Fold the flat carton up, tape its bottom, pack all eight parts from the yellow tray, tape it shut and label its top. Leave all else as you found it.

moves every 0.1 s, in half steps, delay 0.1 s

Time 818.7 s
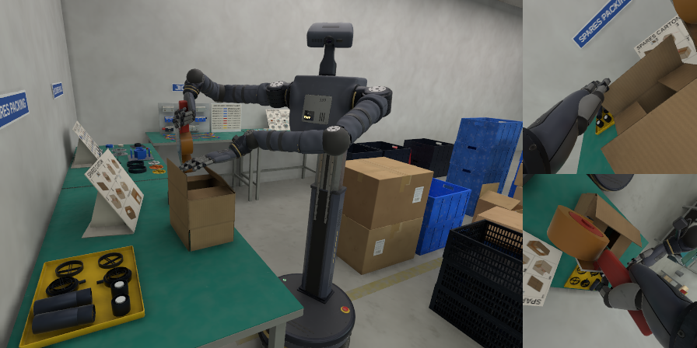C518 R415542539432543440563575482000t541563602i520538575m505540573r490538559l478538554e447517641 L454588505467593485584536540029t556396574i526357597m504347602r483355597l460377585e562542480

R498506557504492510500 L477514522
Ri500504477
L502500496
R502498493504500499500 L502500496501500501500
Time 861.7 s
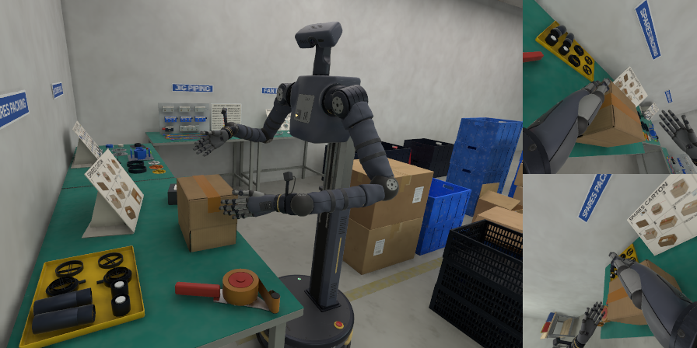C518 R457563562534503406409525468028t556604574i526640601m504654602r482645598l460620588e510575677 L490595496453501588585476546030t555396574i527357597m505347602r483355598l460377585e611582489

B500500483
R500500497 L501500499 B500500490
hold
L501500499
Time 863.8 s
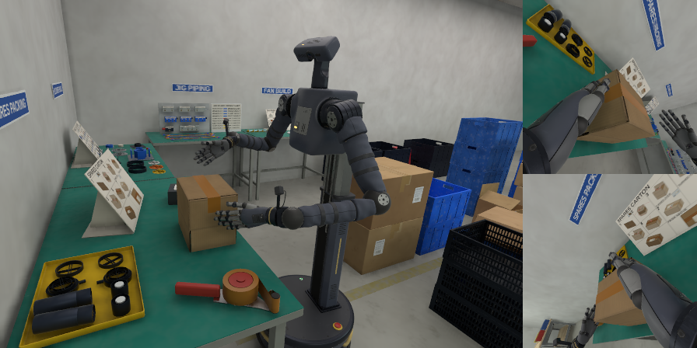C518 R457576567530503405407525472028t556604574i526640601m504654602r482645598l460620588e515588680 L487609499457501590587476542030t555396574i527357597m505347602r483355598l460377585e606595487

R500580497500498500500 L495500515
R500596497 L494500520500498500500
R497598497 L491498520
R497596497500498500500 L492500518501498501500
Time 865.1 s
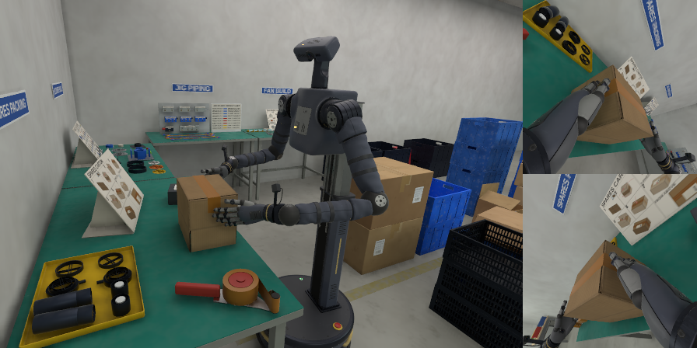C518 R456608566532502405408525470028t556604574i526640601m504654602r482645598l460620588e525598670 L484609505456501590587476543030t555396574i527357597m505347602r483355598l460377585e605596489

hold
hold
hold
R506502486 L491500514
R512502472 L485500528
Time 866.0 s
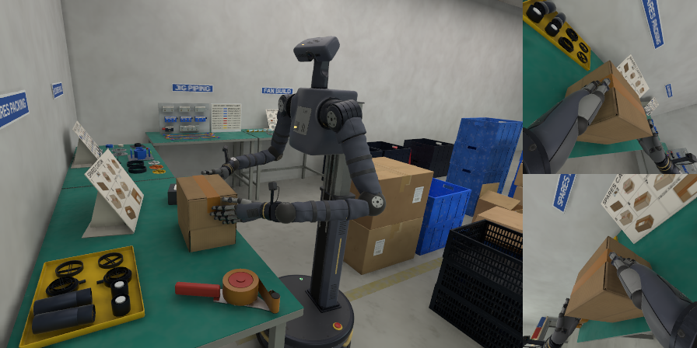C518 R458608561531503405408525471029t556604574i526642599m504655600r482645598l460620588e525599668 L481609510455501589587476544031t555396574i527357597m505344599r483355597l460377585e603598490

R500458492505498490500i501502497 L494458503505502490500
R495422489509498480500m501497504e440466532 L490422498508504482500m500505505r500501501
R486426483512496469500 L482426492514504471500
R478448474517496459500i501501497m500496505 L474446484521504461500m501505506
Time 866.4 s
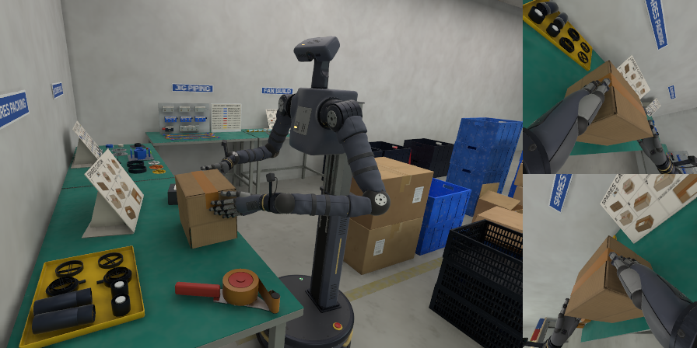C518 R457600560530504405410533473030t556604574i526643598m504655599r482645597l460621588e518595672 L480600510454502589584468544031t555396574i526356596m504344598r482355597l460377585e603592479

R470460468520498454500i501501497 L465460478524504455500m501504505
R466464469520498451500i501501496 L461464476523504454500
R463466469518496452500 L461464476521504453500i501501501m501506507
R461466468518496452500m501495506 L458466476523502454500
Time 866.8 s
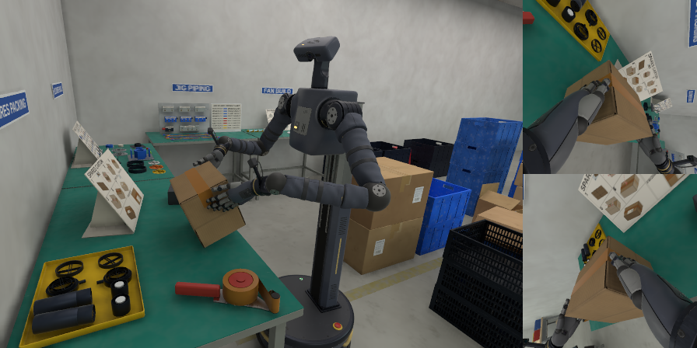C518 R450590555532508405426564480031t556604574i527644597m504656599r482645597l460621588e502592666 L473591505455503589568437536031t555396574i527356596m504344598r482355597l460377585e592581463

R460470466518498452500i500499501 L454472475523502454500i500500501m501506507r500501502
R460476466518498452500i499501501 L454478475523504454500m500506508r500501501
R457484466520496451500i499500501m501494506 L453482473523502454500r500501500
R457490466518498452500i500499502m501493508r501499501 L451488475524502455500i500499499m500508509r501504504
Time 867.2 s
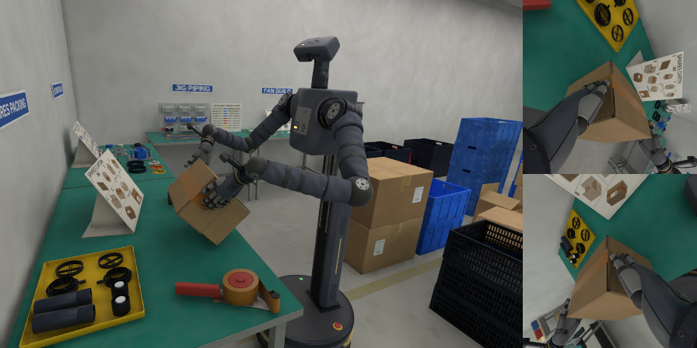C518 R441585548535510407454588493031t556604574i527644595m504656599r482645597l460621588e485585654 L464585498457505590541412524031t555396574i527356597m505344599r482355597l460377585e575576458

R457502466518498452500m500493508 L453502476525502454500i500498498m500508508r500499498
R457516466518498452500i500500501m500492508 L453516479525502454500m500507508
R461544468515498455500m500492509r500498502 L455542482522502457500m500505506r500497495
R465572472514500457500m499492509l500502497 L458570485521500461500m500505505r500497495
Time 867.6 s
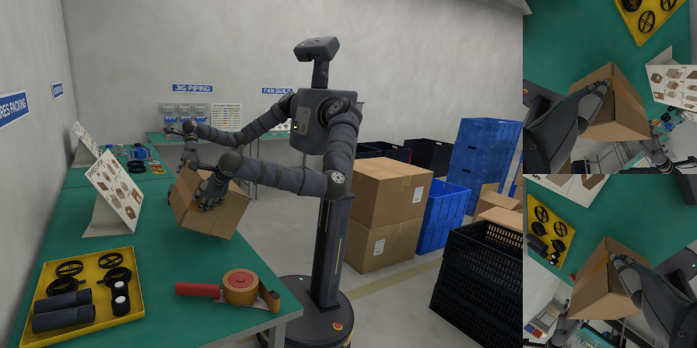C518 R430586542539513409488599509030t556604574i527644597m505655600r483645597l460621588e472576637 L454586492458505591506401508030t555396574i527356596m505347602r482358601l460377585e555572459

R472582477511500462500r500499501 L464580488519500468500m500506506r500497495
R479576478508500471500m499492509 L471578492516500474500m500505505r500497495
R489562483506500480500 L482562501513500482500r500500499
R500542489r500499501 L491542505
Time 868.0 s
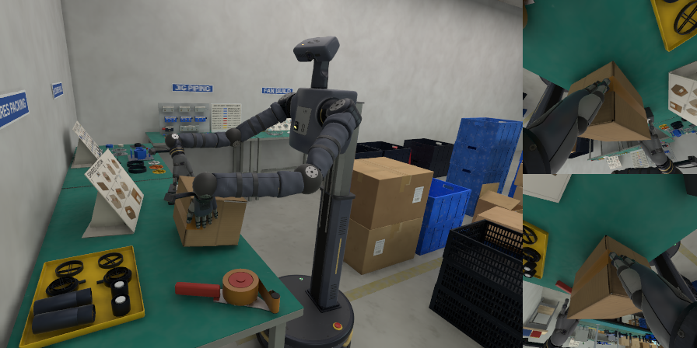C518 R423603538543512410515597520030t556604574i527644597m505655600r483644598l461621588e467569620 L446603487460506592479402497030t555396574i527356596m505348604r483357600l460377585e538570466

R503522500497502497500m499490509 L501524501m499504503r500500499
R498508513 L507506490m499504503r499496495
R492500521m500492508r499501500 L511498479m499503501
R488498525m500493506r500501499 L511498473
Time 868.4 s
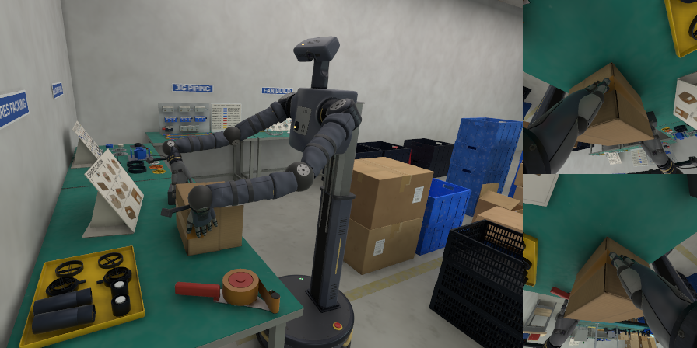C518 R422609539544513411518596522029t556604574i527644597m504652604r483644598l461621588e467567616 L446609486461505592476403495029t555396574i527356596m505350606r483360603l460377585e534570469

R491500522m500501500 L509500478m500498497
R495500513m500506494 L506500489m500495495
Rm500507493r500499500
R500500500m500505494r500499500 Lm500497497
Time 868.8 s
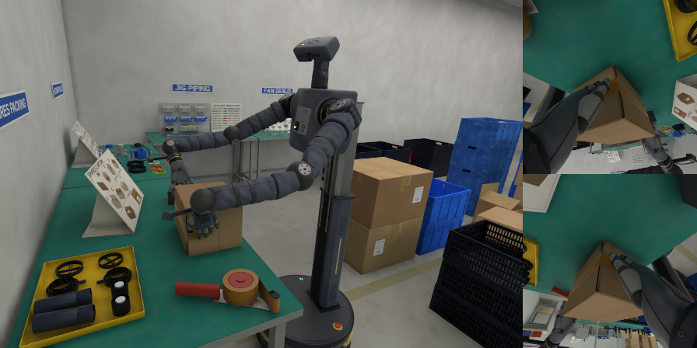C518 R420609543543511410519596521027t556604574i527644597m504648608r483642601l461621588e466567618 L448609481460503592477403493029t555396574i527356596m504350605r482358601l460377585e535569468

Rm500503497r499504495
hold
R504498502497500506500 L507498504494500508500
R514496506491500520500 L519494512485500525500
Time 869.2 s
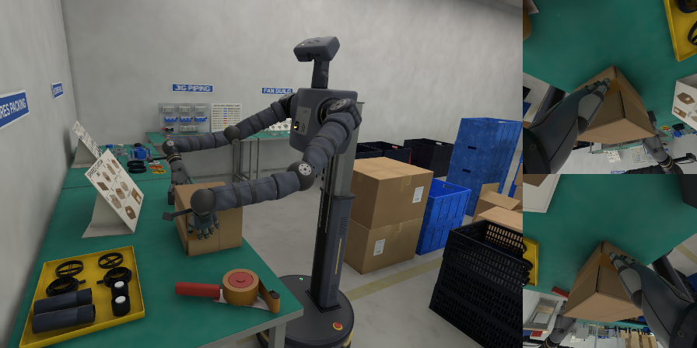C518 R420609543543511410519596521030t556604574i527644597m504653602r483642602l461621588e466567618 L448609481460503592477403493030t555396574i527356596m504347602r482358601l460377585e535569468

R521492511488498528500 L532492516481498538500
R528490515485498534500r500499500 L540492522478498543500e606532472
R531494515482500536500 L545496524475498549500
R532498516481500538500r500503496e543544575 L545502524473500553500
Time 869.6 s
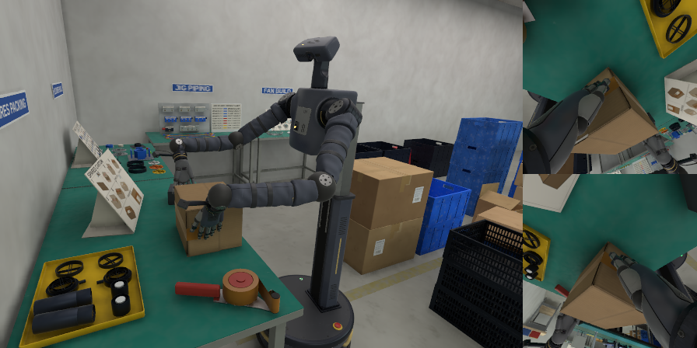C518 R424608545542512410499599512030t556604574i527644597m504653602r483641602l461621588e472577630 L454608485458506591502400508030t555396574i527356596m504347602r482358601l460377585e554576463

R531500515482500539500 L543508525472500554500
R534504515482500539500 L543514525473498553500
R534506515481500538500 L542520524473498553500
R534508515481500538500 L539524521473498553500
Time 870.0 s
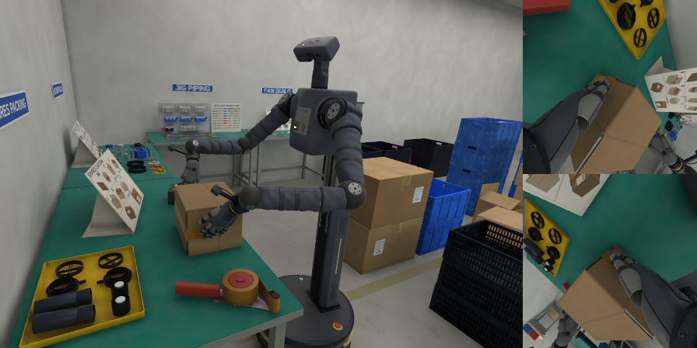C518 R431608548538511408470595499030t556604574i527644597m504653602r483641602l461621588e482586646 L464610490455508589541413529030t555396574i527356596m504347602r482358601l460377585e577581462

R532512514482500539500 L535530519474496554500
R529516514482500539500 L529536519476496553500
R526520513482500536500 L525538518476496550500
R524520513482500536500 L521542513476496550500e523572621
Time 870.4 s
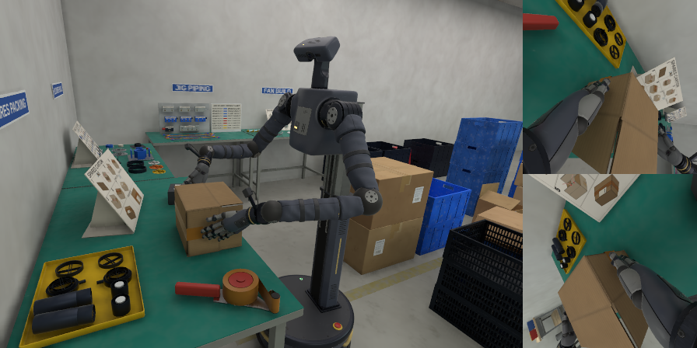C518 R438611551536509407443581486030t556604574i527644597m504653602r483641602l461621588e495593655 L471616495450507586570445545030t555396574i527356596m504347602r482358601l460377585e592590473

R525522512482500536500 L518546510474496552500e500574640
R525526509482500536500 L512548513474496552500
R525528504483500538500 L505550514474496554500
R523526495485500534500 L498544518477496549500
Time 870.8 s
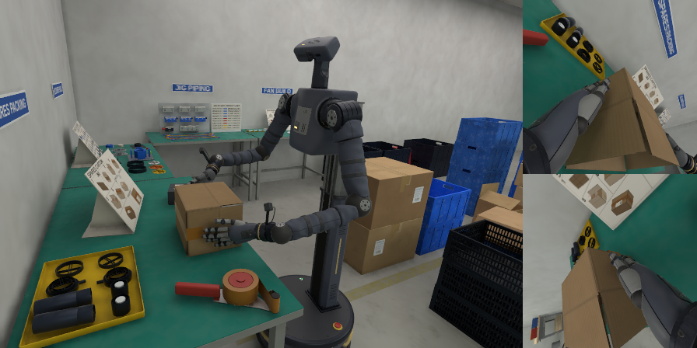C518 R444615554534506406422558476030t556604574i527644597m504653602r483641602l461621588e507598659 L475626497445502584582484555030t555396574i527356596m504347602r482358601l460377585e593605500

R520522486488500525500 L492534524482498536500
R516512479492500515500 L488520525488498522500r501500500
R515504475 L488508525
R510500482499500501500 L492502518
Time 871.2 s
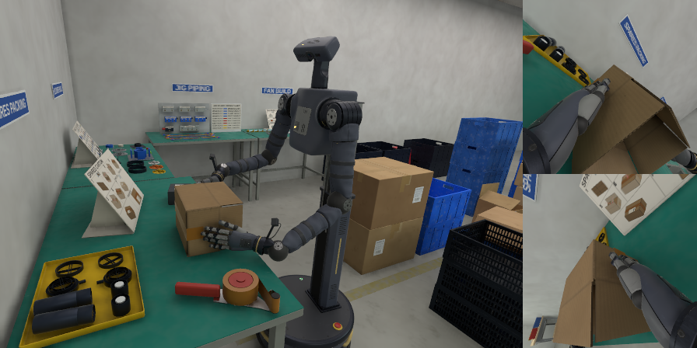C518 R448620552533504406413539472030t556604574i527644597m504653602r483641602l461621588e516602655 L474633502443497582581516557030t555396574i527356596m504347602r483358601l460377585e581609514

R507498490r499503496 L497498511500502500500r499497496
R504472493502500493500 L496470507503504494500r499498496
R499428493506500483500m501498503r499502497 L496426504506506483500m501502502r499498497
R492410491509502472500 L491408503511510471500r500499497e552488448
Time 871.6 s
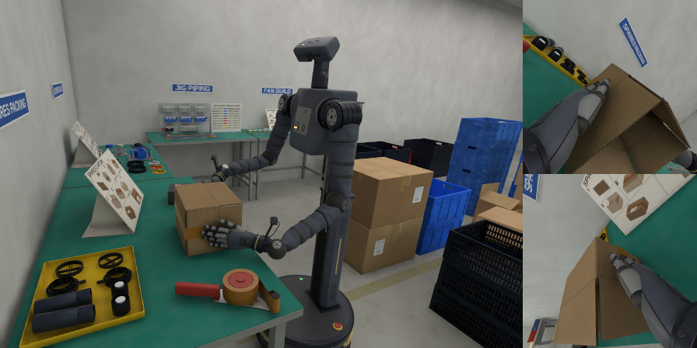C518 R449618550531505405412541474030t556604574i527644597m504655600r482644599l461621588e516602655 L473631504442497581580515558031t555396574i527356596m504345600r482356598l460377585e582609516

R489428491514506459500m501497504r500501497 L483420500517514462500m501502503r500499497e535478409
R485448490517510454500r500501497 L476436498518516458500r500499497
R478456488516510452500m501496505r500501497 L470444495518516455500m501504504r500499497
R473462489514510451500i500499500m501495505r500501496 L468448495518516452500m501502503r500499497
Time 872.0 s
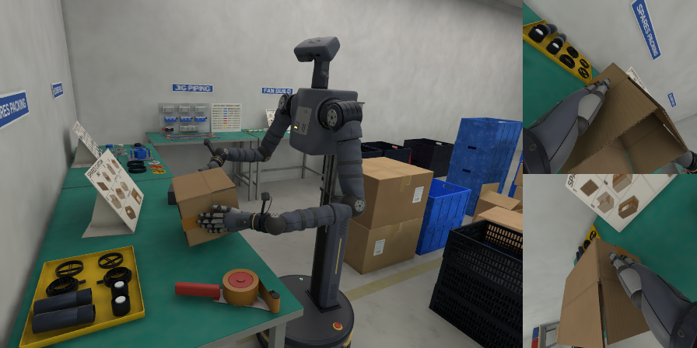C518 R446603549526507404425565485031t556604574i527644597m504656599r482645598l461621588e506598657 L470614503448503585584486552031t555396574i527356596m504344600r482355598l460377585e591604498

R472468491513510449500 L465452498517516451500m501503504r500499496
R469474493511508451500m501495506 L462456497514514451500m501504505
R466480493510508449500r500499501 L458460496511514451500i500501500m501504504r500500496
R465486492510508449500i500499501m500494507r500501501 L453468494513514449500m501504504r500501500
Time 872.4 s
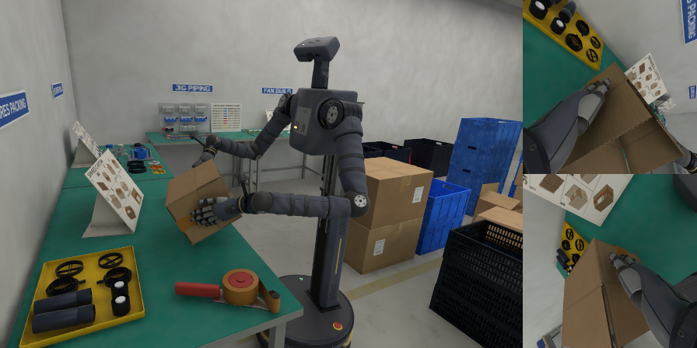C518 R439596548520510403454589499031t556604574i527643596m505656599r482645595l461621588e494594650 L462604501459509591577450540032t555396574i526355596m504344599r482354595l460377585e582592474

R463492493509508448500m500493508r500500502 L452474496513512449500m501505506r500501503
R462502495507508449500m500492508 L451482497510512449500m501506507r500498500
R460512496507508449500i500499502m500493508 L449490499510512449500i500501500m501507508r500500502
R460536496506508448500m500492508r500499501 L448512500510510449500i500500499r500501503
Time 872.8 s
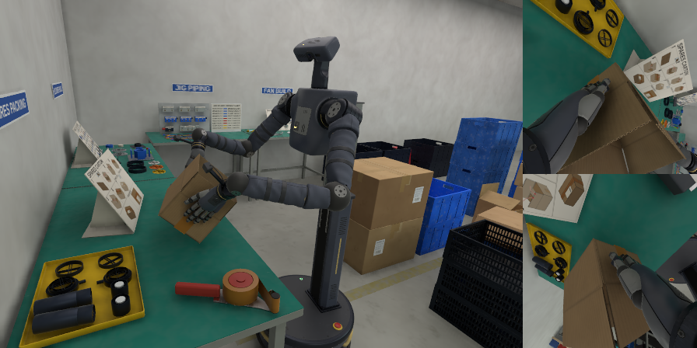C518 R430595547517511402491599510030t556604574i526643597m505655600r482646597l461621588e484588642 L452599498470515594554421529031t555396574i527357597m505345600r482354595l460377585e561583466

R460568496504508449500m500492508 L446544501510508449500i500499498m500507507
R468580495504506455500i501500500m500492509 L453560503507508455500i500499497
R475574494502504465500 L466558505505506465500i500499496r500500499
R487558495499502479500i500501499 L481548507505504479500i500498495m500506507
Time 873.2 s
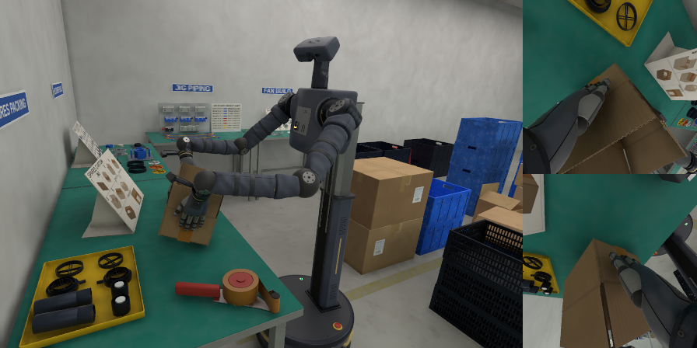C518 R422606547516511402524596515029t556604574i527643598m505654600r482645598l461621588e477583631 L443606497481518597527406522029t555396574i527358599m505346601r482354597l460377585e536574471

R499538496497502491500m499492509 L496536507i500498495m500507508r500501500
R503520503 L501522499501500499500i500500499r500500501
R501506516m499491509 L505508485i500500501
R496500525m500493507 L504500475
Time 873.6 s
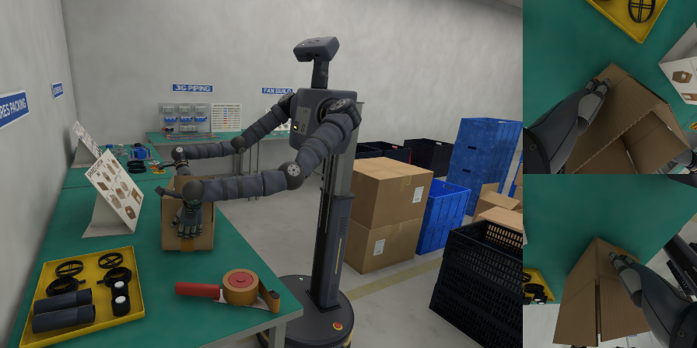C518 R420618548517511402537592516030t556604574i527644597m504653602r482645598l461621587e475580626 L439616497485519597514403521031t555396574i527356594m504346601r482355597l460377585e528571476

R493498531m500494505 L504500469i500500502
R496500525m500503497 L502500476i500501502m500498498
R500500511m500506494 L500500489m500495494
Rm500507493 Lm500495494
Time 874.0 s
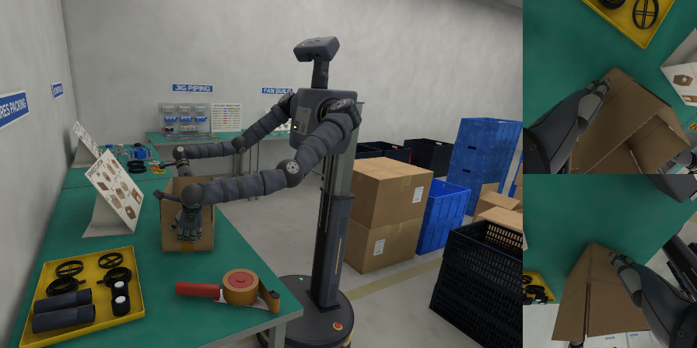C518 R419618553516510402537592515026t556604574i527644597m504646609r482645598l461621587e476581629 L440616492485518597514403520027t555396574i527356596m504352608r482355597l460377585e527569476

hold
L501500499
R500490503 L527496482503498503500
R498474504 L572490457507494510500m500499500
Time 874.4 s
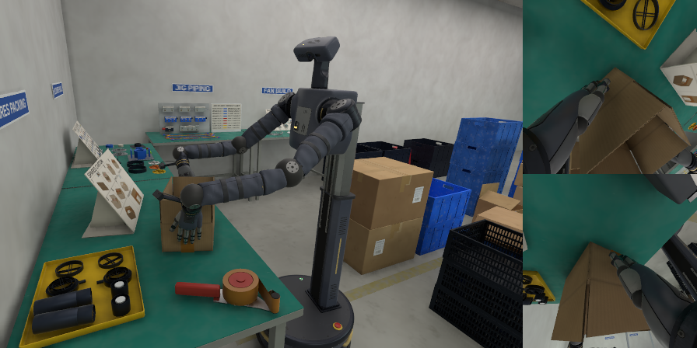C518 R419618553516510402537592515029t556604574i527644597m504653602r482645598l461622587e476581630 L440616491485518597514403520029t555396574i527357597m504347602r482355598l460377585e527569476

R500464506501500499500 L602484439507492513500
R501460501 L609484435502492514500
R500460503499498499500 L606486441500492511500e627508451
R497462506 L602488448495492510500m500500499
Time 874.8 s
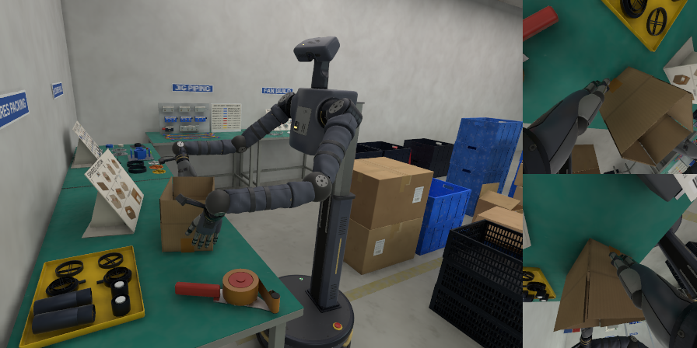C518 R419612554516510402538591516029t556604574i527644597m504653602r482645598l461622587e475580631 L459613480478513597522404518030t555396574i527357597m504346602r482355598l460377585e551577464

R497462506 L599490450491492508500
R498462504 L596494453490492507500m500500499
R500460503 L596496453487492504500
R501462499 L598496455483492502500m500500501
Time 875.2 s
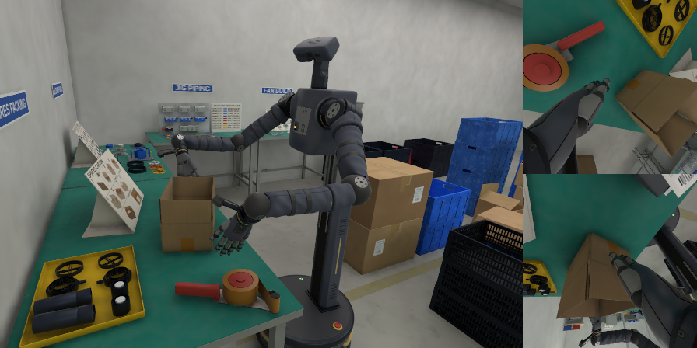C518 R418604555517509402538591515029t556604574i527644597m504653602r482645598l461622587e474579633 L478611469472517594526407525030t555396574i527357597m504346601r482355598l460377585e578574456

R500462497 L595498457479492501500
R500462500 L589502460477490499500
R499464501 L580502466479492498500e574408482
R499470501 L564504472480496497500m500500499e551410484
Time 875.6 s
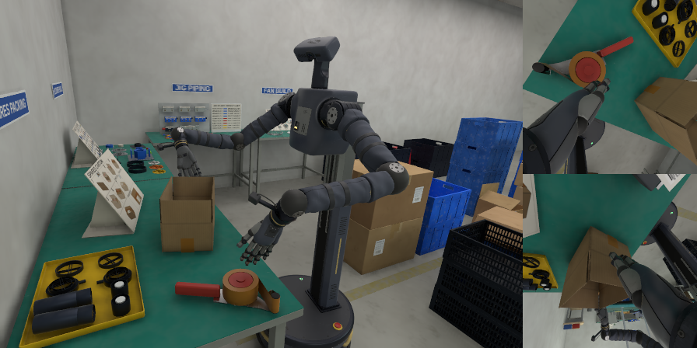C518 R419594555517509402538591515029t556604574i527644597m504653602r482645598l461622587e472577633 L502612458464532587524413542030t555396574i527357597m504346602r482355598l460377585e601560452

R500476500 L553506477483496497500e540438495
R500478500 L552508479483496497500m500500499e545478513
R500470497 L564510472476494495500e559506530
R501464499 L577514465472494494500e571516543
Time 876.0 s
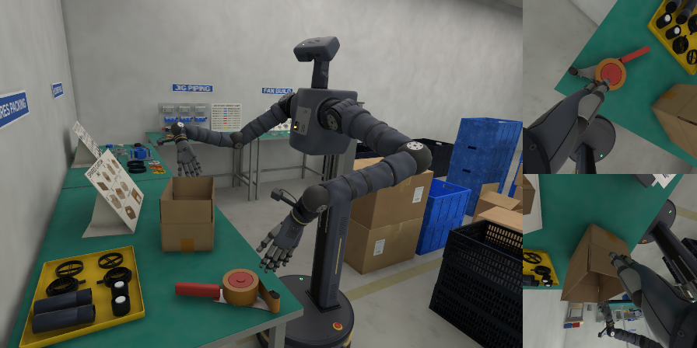C518 R418588555517509402538591515029t556604574i527644597m504653602r482645598l461622587e471576633 L514613452461546580521420556030t555396574i527357597m504347601r482355598l460377585e612547452

R503462497 L583516463468494492500e569524550
R501460499 L585518461465494492500e565544563
R500460497 L585522459463496490500e557562575
R500460497 L586526457464496488500e546564578
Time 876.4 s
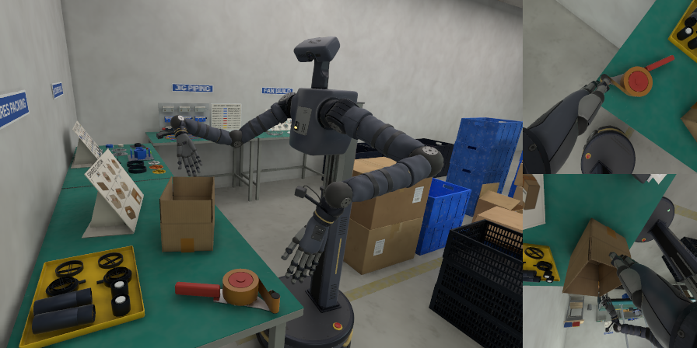C518 R419580554517509402538591515029t556604574i527644597m504653602r482645598l461622587e470573633 L532617443461566564514435575030t555396574i527357597m504347601r482355598l460377585e627553463

R503460497 L585530456462498486500e539558576
R503460497501502501500 L586534454459500486500e533544570
R500460497 L589536452459502486500e526544574
R500462497 L583534454462502486500e519536567
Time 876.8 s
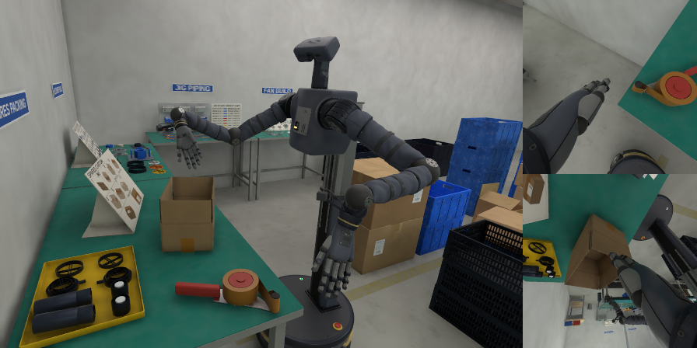C518 R419571554516510402538591515029t556604574i527644597m504653602r482645598l461622587e468571632 L552624432467585541507459591030t555396574i527357597m504347601r482355598l460377585e637565480

R501476499 L549524473478500491500e510518537
L514510492493500496500
L500504500
hold
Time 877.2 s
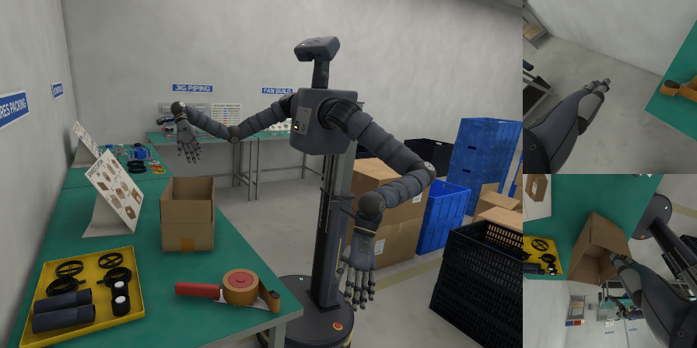C518 R419566554516510402537591516029t556604574i527644597m504653602r482645598l461622587e467568632 L564629425473593525506475597030t555396574i527357597m504347601r482355598l460377585e640569489

hold
hold
hold
R501500501
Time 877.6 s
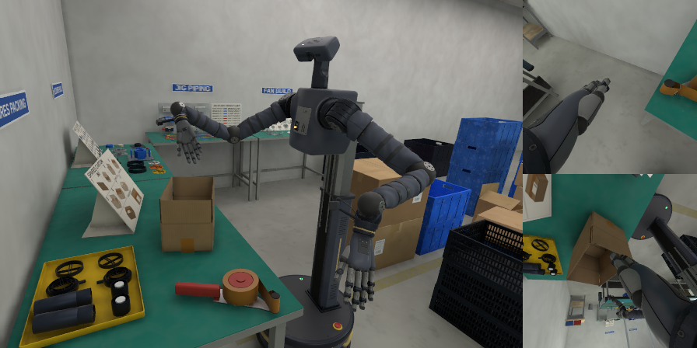C518 R419566553516510402537591515029t556604574i527644597m504653602r482645598l461622587e467568632 L564629425474593525506475597030t555396574i527357597m504347601r482355598l460377585e640569489

hold
hold
hold
B500500502
B500500510
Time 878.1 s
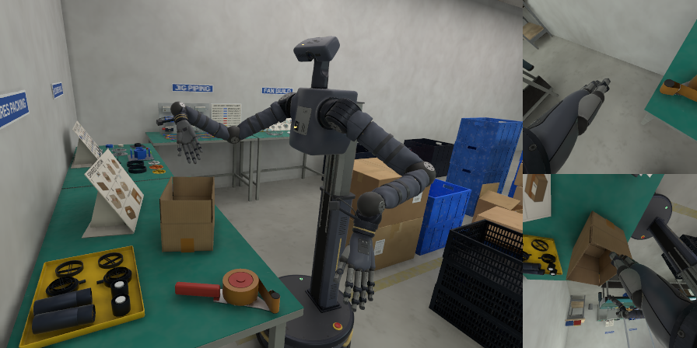C518 R419566554516510402538591515029t556604574i527644597m504653602r482645598l461622587e467569632 L563629425474593525506475597030t555396574i527357597m504347601r482355598l460377585e640569489

B500500522
R502500496l499502497 L503500500 B500500535
B500500545
L504502499 B500500554
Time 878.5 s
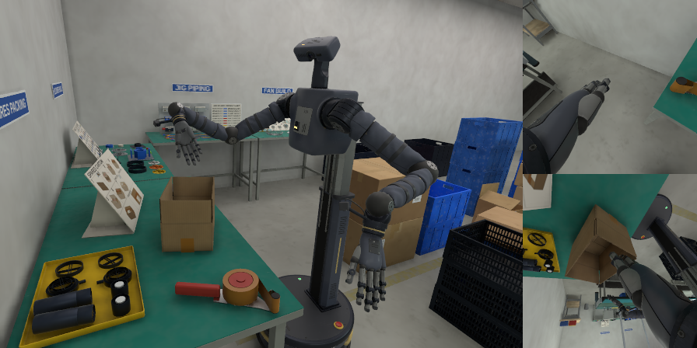C518 R421566544522510403537591518029t556604574i527644597m504653602r482645598l461622587e464569625 L573629425472593524500475597030t555396574i527357597m504347601r482355598l460377585e645569493

B500500561
R501500499 B500500568
B500500572
Rl500502497 L503500500 B500500575
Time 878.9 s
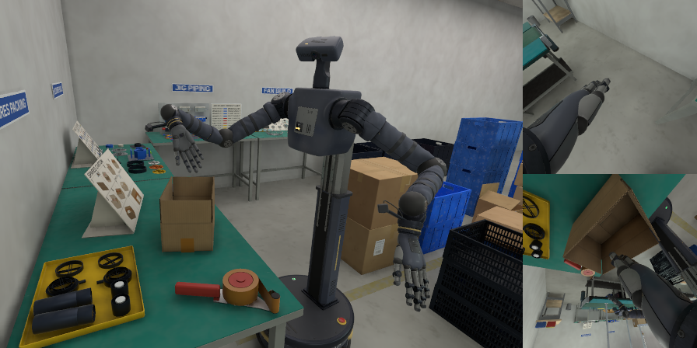C518 R432566516540510409533591524029t556604574i527644597m504653602r482645598l460621587e458569604 L603629427468593518482475595030t555396574i527357597m504347601r482355598l460377585e661569508

B500500576
B500500576
B500500573
B500500568
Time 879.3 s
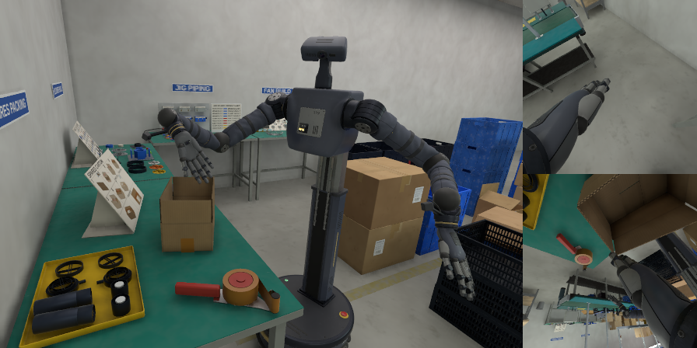C518 R451566484560510421526591531029t556604574i527644597m504653602r482645598l461621588e456569576 L639629438465593510460475588030t555396574i527357597m504347601r482355598l460377585e676569530

B500500561
B500500553
L497498500 B500500544
R497500503 B500500534
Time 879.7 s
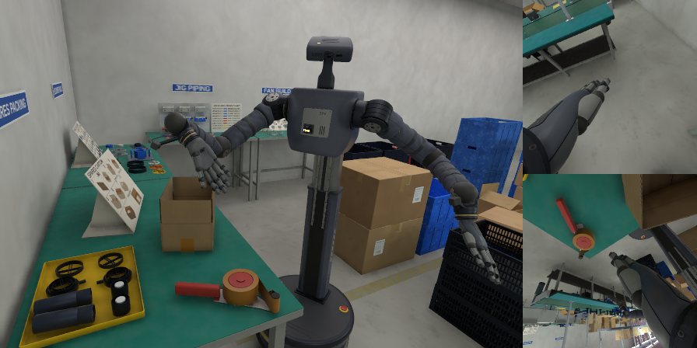C518 R473566462574510434519591536029t556604574i527644597m504653602r482645598l461621588e460569553 L666629453463593503444475579030t555396574i527357597m504347601r482355598l460377585e684569551

B500500523
L497500500 B500500512
R496500501 L496500498 B503500503
B511500499
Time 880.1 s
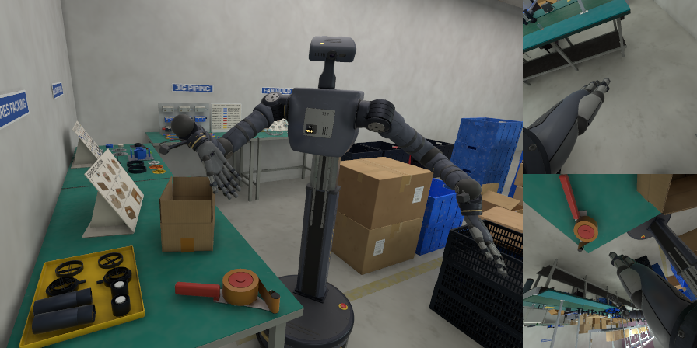C518 R482566455579510439517591537029t556604574i527644597m504653602r482645598l461621588e463569545 L675629461463593500438475574030t555396574i527357597m504347601r482355598l460377585e687569559

B522500499
B533500500
B543500500
B551500500
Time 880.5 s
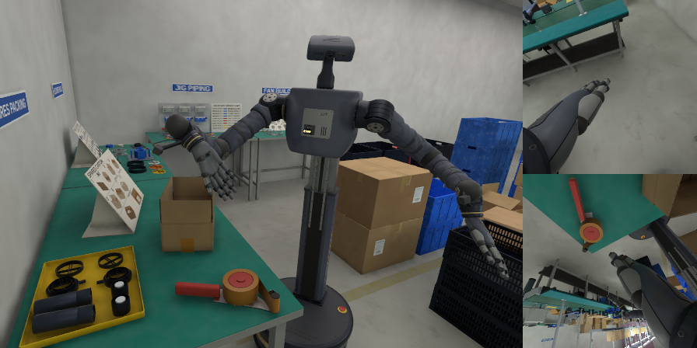C518 R478565448579510439517592537029t556604574i527644597m504653602r482645598l461621588e459569537 L671629453463593500438475574030t555396574i527357597m504347601r482355598l460377585e683569551

B557500500
B561500500
R500500500 B564500500
B565500501
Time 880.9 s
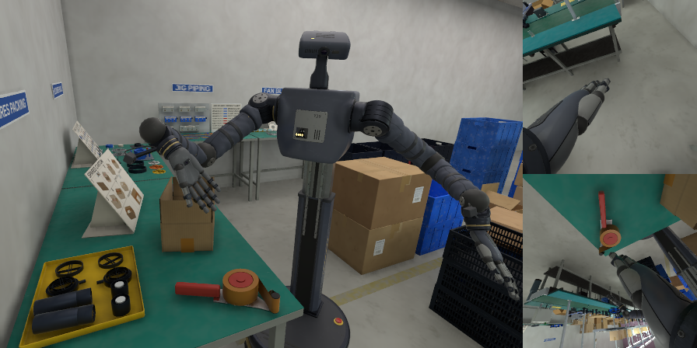C518 R467566425579510439517591537029t556604574i527644597m504653602r482645598l461621588e448569514 L660629430463593500438475574030t555396574i527357597m504347601r482355598l460377585e672569529

B563500501
B559500500
B554500500
B547500501
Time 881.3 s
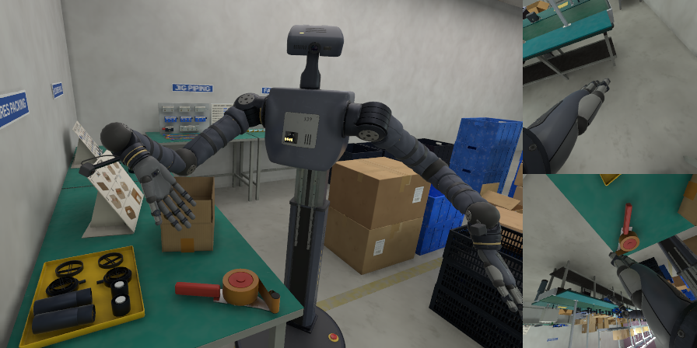C518 R455566399579510440517591537029t556604574i527644597m504653602r482645598l461621588e436569489 L648629405463593501438475574030t555396574i527357597m504347601r482355598l460377585e660569504

B539500501
B529500500
B518500500
hold
